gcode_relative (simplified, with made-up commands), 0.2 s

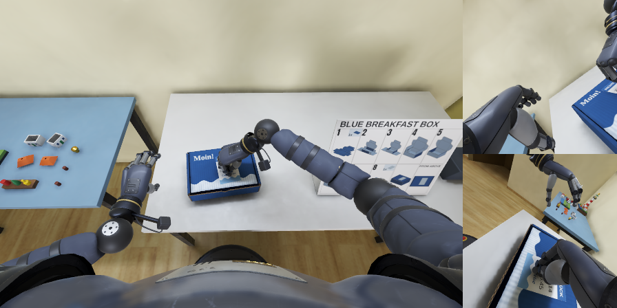R 430 9 88, -10 4 -99, -6 100 4, 0, tips 14 57 118, 21 45 123, 4 44 121, -12 48 120, -27 53 110. L 393 236 173, 61 -2 -79, -79 2 -62, 81, tips 15 1 125, 21 -96 126, 4 -95 126, -13 -96 122, -27 -94 107. Base. Head 0 58. Camera 119 1 725, 52 0 -85, 0 -100 0

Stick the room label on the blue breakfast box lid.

T1 G91 G1 X-13.5 Y-2.9 Z-0.4 A0.0 B0.0 C0.0 S0.2
T2 G91 G1 X0.3 Y1.2 Z0.4 A0.0 B0.0 C0.0 S85.2
